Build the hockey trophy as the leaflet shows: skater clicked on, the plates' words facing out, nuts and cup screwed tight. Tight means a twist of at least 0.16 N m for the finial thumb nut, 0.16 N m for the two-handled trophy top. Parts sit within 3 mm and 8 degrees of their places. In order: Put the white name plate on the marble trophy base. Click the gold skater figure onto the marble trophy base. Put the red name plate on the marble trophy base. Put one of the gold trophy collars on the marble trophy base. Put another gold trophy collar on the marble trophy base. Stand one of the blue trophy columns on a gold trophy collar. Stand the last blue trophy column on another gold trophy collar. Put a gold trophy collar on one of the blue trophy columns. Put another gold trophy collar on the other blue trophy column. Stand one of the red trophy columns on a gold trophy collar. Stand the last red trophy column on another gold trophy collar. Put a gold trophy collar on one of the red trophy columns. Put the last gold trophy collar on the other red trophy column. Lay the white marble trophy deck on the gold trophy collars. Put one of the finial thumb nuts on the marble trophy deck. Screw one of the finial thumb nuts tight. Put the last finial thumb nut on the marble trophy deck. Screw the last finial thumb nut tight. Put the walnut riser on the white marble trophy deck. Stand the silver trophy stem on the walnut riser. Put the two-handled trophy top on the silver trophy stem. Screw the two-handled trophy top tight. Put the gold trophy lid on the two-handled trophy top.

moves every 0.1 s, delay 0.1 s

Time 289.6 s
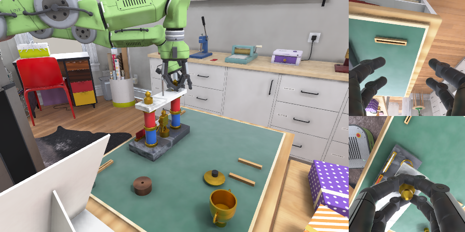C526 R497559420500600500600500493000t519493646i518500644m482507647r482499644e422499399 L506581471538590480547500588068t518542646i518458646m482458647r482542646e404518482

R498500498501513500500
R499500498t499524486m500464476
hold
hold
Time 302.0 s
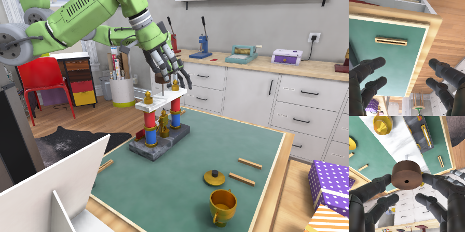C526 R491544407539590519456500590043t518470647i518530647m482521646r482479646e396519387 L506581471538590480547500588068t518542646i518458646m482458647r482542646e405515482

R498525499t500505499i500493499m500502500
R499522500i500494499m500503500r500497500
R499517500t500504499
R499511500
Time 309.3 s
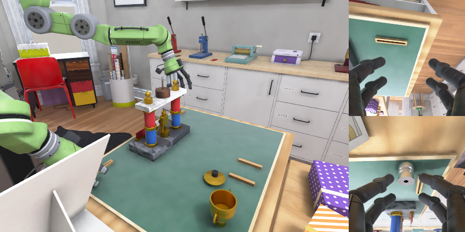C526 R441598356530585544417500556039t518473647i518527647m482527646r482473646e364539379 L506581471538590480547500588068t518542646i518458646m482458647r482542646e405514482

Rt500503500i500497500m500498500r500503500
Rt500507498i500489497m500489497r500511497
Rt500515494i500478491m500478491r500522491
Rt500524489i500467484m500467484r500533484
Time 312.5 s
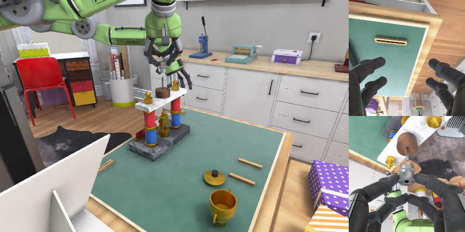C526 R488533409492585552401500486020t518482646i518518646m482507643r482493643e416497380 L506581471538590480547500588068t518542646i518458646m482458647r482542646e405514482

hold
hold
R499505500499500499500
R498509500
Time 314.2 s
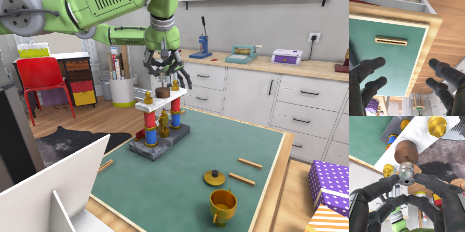C526 R487541409493586551401500486020t518482646i518518646m482507643r482493643e415502380 L506581471538590480547500588068t518542646i518458646m482458647r482542646e405514482

hold
R498509500
R498518500
R499517500
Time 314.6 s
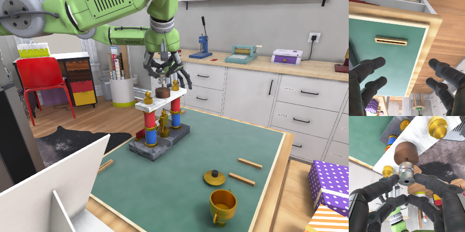C526 R487543409493586551401500486020t518482646i518518646m482507643r482493643e415503380 L506581471538590480547500588068t518542646i518458646m482458647r482542646e405514482

R499512500
R498506501
hold
hold
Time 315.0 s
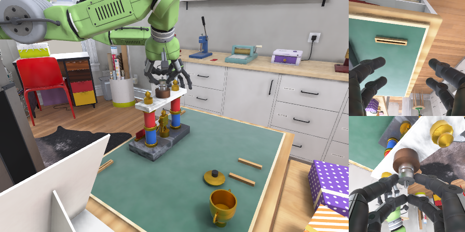C526 R487547409493586551401500486020t518482646i518518646m482507643r482493643e414506380 L506581471538590480547500588068t518542646i518458646m482458647r482542646e405514482

Rt500508497i500488496
Rt500503499i500496499m500499500r500501500
Rt500499500i500501500m500501500r500499500
Rt500499500m500502500r500498500
R499501500t500498500i500502500m500502500r500498500
Rt500498500i500502500m500503500r500497500
Rt500494500i500506500m500508501r500492501
Rt500490500i500511500m500518503r500482503
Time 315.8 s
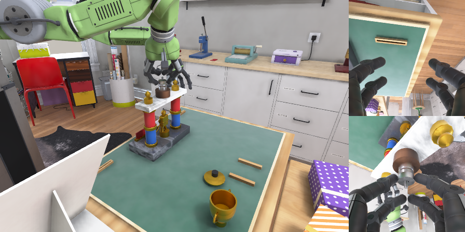C526 R487548409493586551401500486026t518479647i518520646m482509643r482491643e414506380 L506581471538590480547500588068t518542646i518458646m482458647r482542646e405514482

Rt500485500i500515500m500523503r500477503
Rt500483500i500518500m500525502r500475502
Rt500488500m500518501r500482501
Rt500494500m500511501r500489501
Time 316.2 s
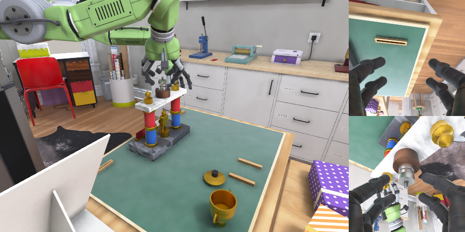C526 R487548409493586551401500486055t518463647i518534647m482531646r482469646e414506380 L506581471538590480547500588068t518542646i518458646m482458647r482542646e405514482

hold
hold
Rm500501500r500499500
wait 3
R499499499
R500495493500501500500
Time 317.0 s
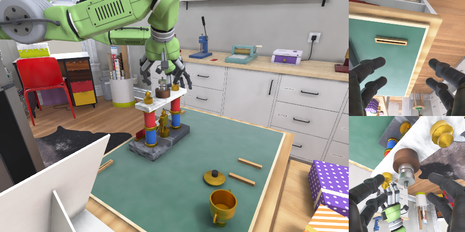C526 R487548409493586551401500486069t518457647i518542647m482542647r482458647e414506380 L506581471538590480547500588068t518542646i518458646m482458647r482542646e405514482

R503491485500503500500
R505492477500508500500
R506494470500513500500
R509498459500519500500
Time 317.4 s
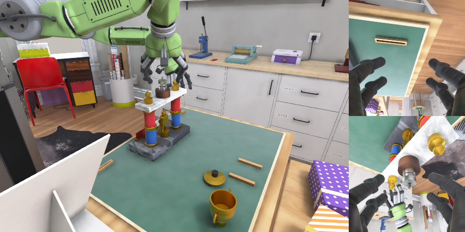C526 R489544401497586552400500495069t518457647i518542647m482542647r482458647e415504377 L506581471538590480547500588068t518542646i518458646m482458647r482542646e405514482

R512500450500525500500
R513502445500528500500
R514503444500528499500
R516503444499529499500
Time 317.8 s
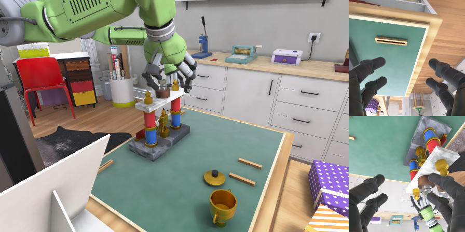C526 R496544379516585549405500532069t518457647i518542647m482542647r482458647e413506369 L506581471538590480547500588068t518542646i518458646m482458647r482542646e405514482

R519503445499529500500
R521503446500529499500
R523504447500529499500
R525504449499529499500
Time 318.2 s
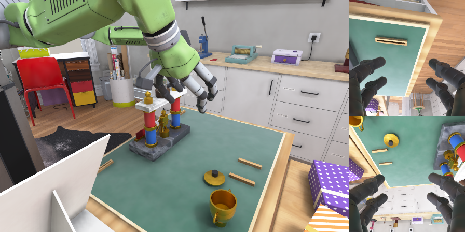C526 R506546355535585539427499568069t518457647i518542646m482542647r482458647e413506361 L506581471538590480547500588068t518542646i518458646m482458647r482542646e405514482

R527506450499529499500
R526513453499529499500
R525522458499529499500
R519537469498525499500
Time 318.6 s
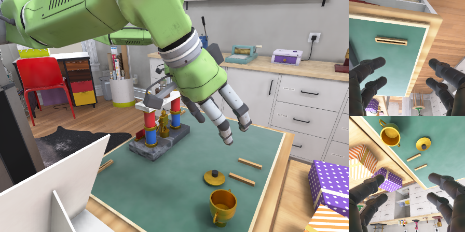C526 R519550333548585521462498593069t518457647i518542646m482542647r482458647e419503354 L506581471538590480547500588068t518542646i518458646m482458647r482542646e405514482

R511550481498521499500
R505555492499516498500
R501553499499511498500
R498542503498508499500
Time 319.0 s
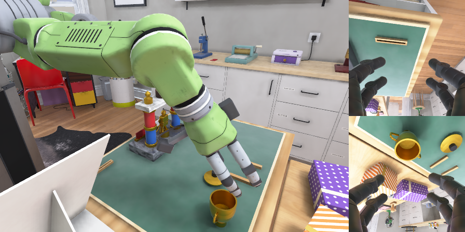C526 R525571325552585507489499599069t518457647i518542646m482542647r482458647e422506353 L506581471538590480547500588068t518542646i518458646m482458647r482542646e405514482

R498529503498505499500
R499516503
R499505502500501500500
hold
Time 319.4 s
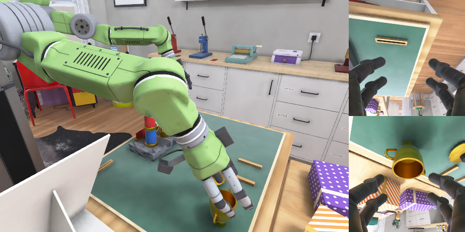C526 R525582325553585502495500600069t518457647i518542646m482542647r482458647e423510354 L506581471538590480547500588068t518542646i518458646m482458647r482542646e405514482

hold
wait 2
R499499502
hold
hold
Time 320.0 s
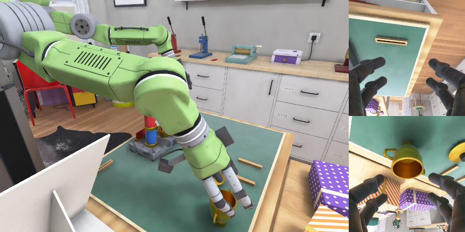C526 R525582325553585502496500600069t518457647i518542646m482542647r482458647e423510354 L506581471538590480547500588068t518542646i518458646m482458647r482542646e405514482

hold
R498504502
R498508503499501499500
R498511502
R498512501
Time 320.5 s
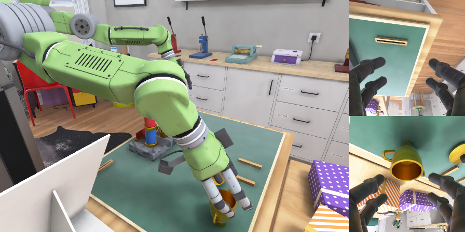C526 R525584326553585502496500600069t518457647i518542646m482542647r482458647e423510355 L506581471538590480547500588068t518542646i518458646m482458647r482542646e405514482

R499511501500500500500
R499511501
R499506501
hold
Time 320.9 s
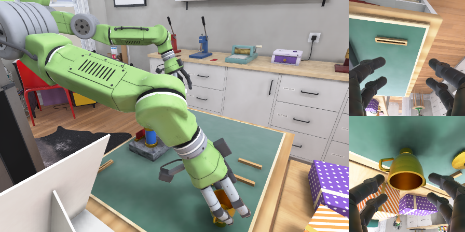C526 R525589326553585502496500600069t518457647i518542646m482542647r482458647e425509354 L506581471538590480547500588068t518542646i518458646m482458647r482542646e405514482

hold
hold
hold
R498499501500499500500t500503500i500497500m500497500r500503500
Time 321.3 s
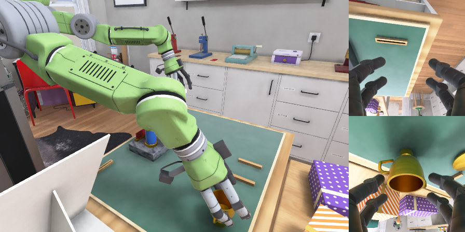C526 R525589326553585502496500600069t518457647i518542646m482542647r482458647e425509354 L506581471538590480547500588068t518542646i518458646m482458647r482542646e405514482

Rt500508500i500492500m500492500r500508500
Rt500512500i500488500m500488500r500512500
Rt500504499i500494499m500494499r500506499
Rt500511498i500483497m500483497r500517497
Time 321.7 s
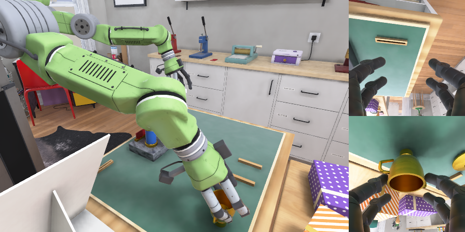C526 R525589326553585502495500600053t518466647i518535647m482534647r482466647e425509354 L506581471538590480547500588068t518542646i518458646m482458647r482542646e405514482

R498498501t500519495i500472492m500473492r500527492
R498489501t500524494i500468490m500471490r500529490
R498479501t500520494i500473492m500485494r500515494
R496472503t500519496i500476494m500499501r500501501
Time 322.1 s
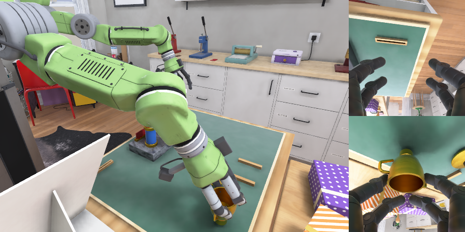C526 R525586326553585502496500600049t518467646i518532646m482507639r482493639e424510354 L506581471538590480547500588068t518542646i518458646m482458647r482542646e405514482

R495468508t500514498i500482497m500509505r500491505
R491466523501503500500t500511498i500486498m500512505r500488505
R486465538501506500500t500508499i500488498m500512504r500488504
R481466548500507500500t500506499i500490499m500510503r500490503
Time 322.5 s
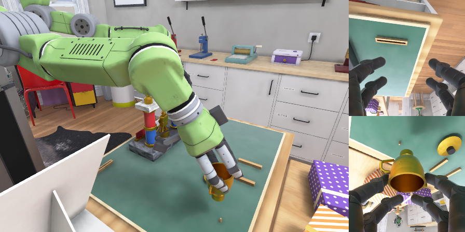C526 R522572332553585501499500600050t518468647i518534647m482516643r482484643e417513359 L506581471538590480547500588068t518542646i518458646m482458647r482542646e405514482

R480467553500507500500t500505499i500492499m500508502r500492502
R479469555500508500500t500505499i500493499m500506501r500494501
R479470555500508501500t500504499i500493499m500505500r500495500
R480471554501506501500i500494499m500503500r500497500
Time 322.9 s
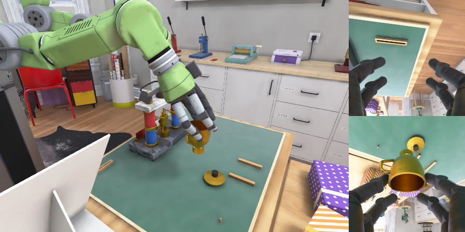C526 R512558354553584493511501599051t518467647i518534647m482525646r482475646e405519372 L506581471538590480547500588068t518542646i518458646m482458647r482542646e405514482

R480471553501505501500t500506499i500492499m500501500r500499500
R479469553t500509498i500488497m500495499r500505499
R480467552t500510498i500485497m500492499r500508499
R480465551501497500500
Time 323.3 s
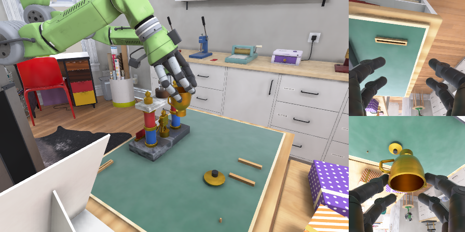C526 R503544376553584490517500599051t518467647i518534647m482525645r482475645e397518381 L506581471538590480547500588068t518542646i518458646m482458647r482542646e405514482

R480464550501494500500i500487497m500497499r500503499
R481464547500491501500t500508499i500489498m500502500r500498500
R483465544500489501500t500506499i500491499m500505501r500495501
R487474535501490501500t500505499i500493499m500506501r500494501
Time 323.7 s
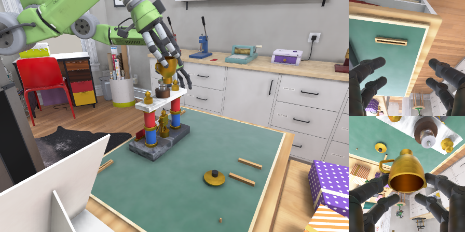C526 R494528397554584495508501600051t518467647i518533647m482521645r482479645e393513388 L506581471538590480547500588068t518542646i518458646m482458647r482542646e405514482

R490484525501493501500t500505499m500505501r500495501
R494499513500496501500i500493499
R497510505t500507499i500491498m500499500r500501500
R499510501t500508498i500488497m500496499r500504499
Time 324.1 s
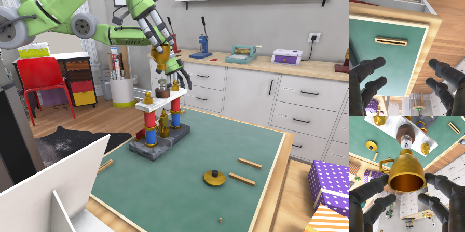C526 R490523406553585500499501600051t518467647i518534647m482526646r482474646e393510390 L506581471538590480547500588068t518542646i518458646m482458647r482542646e405514482

Rt500509498i500487497m500495499r500505499
Ri500488498
Rt500508499i500489498m500499500r500501500
Rt500507499i500490499m500501501r500499501
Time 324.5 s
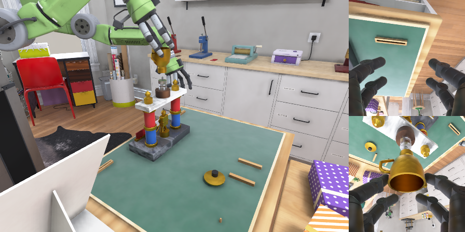C526 R491525406553585500499500600050t518467647i518533647m482522645r482478645e392511390 L506581471538590480547500588068t518542646i518458646m482458647r482542646e405514482

Rt500506499i500491499m500503501r500497501
R498501499i500492499
Rt500505499i500493499m500503500r500497500
R499501499m500503500r500497500
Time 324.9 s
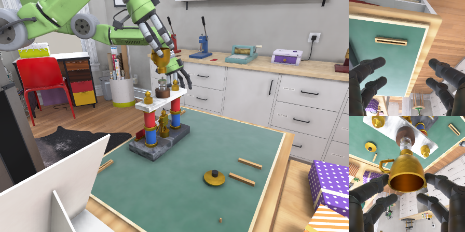C526 R490525406553585500499500600051t518467647i518534647m482524646r482476646e392511390 L506581471538590480547500588068t518542646i518458646m482458647r482542646e405514482

hold
Rt500506499i500491498m500499500r500501500
Rt500508498i500488497m500496499r500504499
R499501499501499501500t500509498i500487497m500495499r500505499
R499504499501498502500
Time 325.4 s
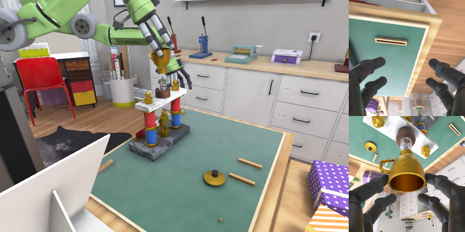C526 R491525406553585500499500600051t518467647i518533647m482525646r482475646e392511390 L506581471538590480547500588068t518542646i518458646m482458647r482542646e405514482

R499507499501498501500t500508499i500488498m500499500r500501500
R499509499t500507499i500490498m500501500r500499500
R499509499i500491499m500502501r500498501
R499509500t500506499i500492499m500503501r500497501
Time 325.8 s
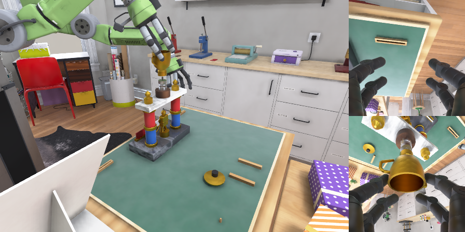C526 R491528406552586503496499600051t518467647i518533647m482522645r482478645e392512389 L506581471538590480547500588068t518542646i518458646m482458647r482542646e405514482

R498507500
Rm500502500r500498500
Rt500505499i500492499
hold
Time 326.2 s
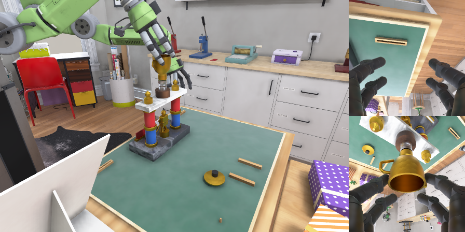C526 R491530406552586503497499600051t518467647i518534647m482525646r482475646e391513389 L506581471538590480547500588068t518542646i518458646m482458647r482542646e405514482

Rt500506499i500491499m500499500r500501500
Rt500503500i500495500
Rt501500500i500499500m500499500r500501500
Rt500499500i500501500m500502500r500498500
R499501500t500498500i500502500m500503500r500497500
Rt500498500i500502500m500504500r500496500
Rt500497500i500503500m500504500r500496500
Rt500492500i500508500m500513501r500487501
Rt500494500i500506500m500513501r500487501
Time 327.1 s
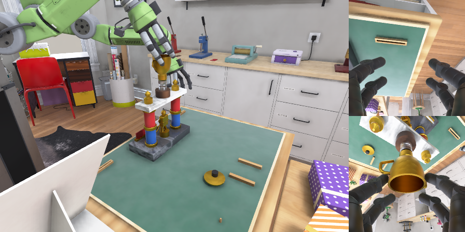C526 R491530406552586503497499600057t518464647i518537647m482528646r482472646e391513389 L506581471538590480547500588068t518542646i518458646m482458647r482542646e405514482

Ri500503499
hold
hold
hold
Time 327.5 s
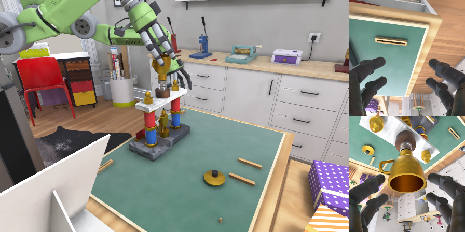C526 R491530406552586503497499600067t518458647i518541646m482541647r482459647e391513389 L506581471538590480547500588068t518542646i518458646m482458647r482542646e405514482

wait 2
R496497500
R490490501
R487487502500496502500
R489490501499489504500e506494498
R493491499499482507500e517492497
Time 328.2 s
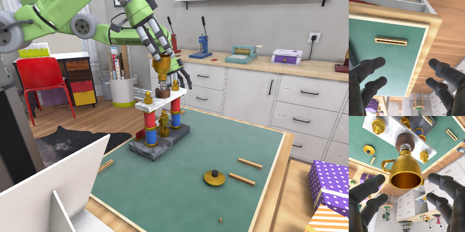C526 R488527406551586504494499600067t518458647i518541646m482541647r482459647e390512389 L506581471538590480547500588068t518542646i518458646m482458647r482542646e405514482

R497490497498475511500e525482495 Le502501500
R502488494496470514500
R506487490494468515500
R507488491492467514500
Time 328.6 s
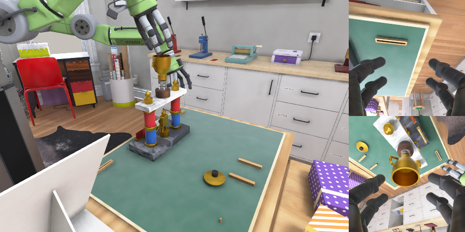C526 R486522405534593515460500592067t518458647i518541646m482541647r482459647e399505387 L506581471538590480547500588068t518542646i518458646m482458647r482542646e405514482

R504493497491466511500
R501500502491465508500
R498505505491465506500
R497507507491465504500
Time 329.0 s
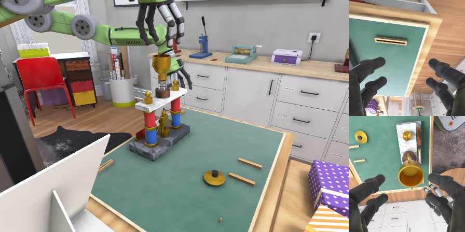C526 R488520403509599513419500559067t518458647i518541646m482541647r482459647e412490388 L506581471538590480547500588068t518542646i518458646m482458647r482542646e405515482

R497508507491465503500
R498510505493472502500
R498512502495484501500
R498510500497493500500
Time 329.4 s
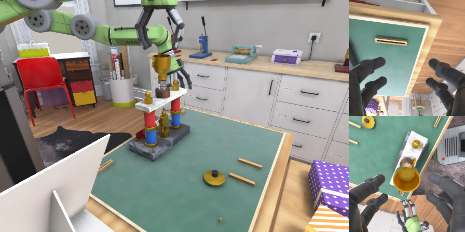C526 R487523406500600503401499513067t518458647i518541646m482541647r482459647e416489392 L506581471538590480547500588068t518542646i518458646m482458647r482542646e405515482

R498505499
hold
hold
hold
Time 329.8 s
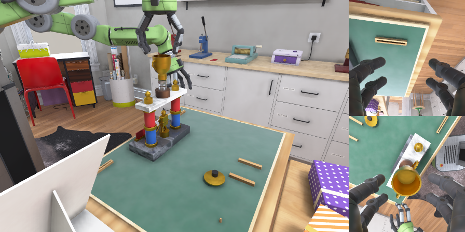C526 R487525406499600500400499507067t518458647i518541646m482541647r482459647e416491393 L506581471538590480547500588068t518542646i518458646m482458647r482542646e405515482

R499510500t500505500i500494500m500494500r500506500
R499518500t500511500i500489500m500489500r500511500e500510500
R499515499t500512500i500488501m500488500r500512500e500506499
R499507499i500493501m500493500r500507500
